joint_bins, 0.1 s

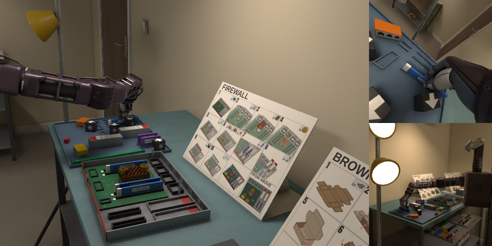R joints 73 37 -78 67 102 -58 -44, 595 -134 36, 0 0 -100, 43 90 0, 3, tips 12 31 106, 20 47 106, 6 47 106, -8 34 56, -18 33 50. Torso joints 648. Base. Camera -373 -1228 554, 74 58 -34, 63 -78 4

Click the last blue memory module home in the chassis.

128 128 128 127 129 127 126 0 128 132 126 128 128 128 128 127 127 128 128 127 128 128 128 128 128 128 128
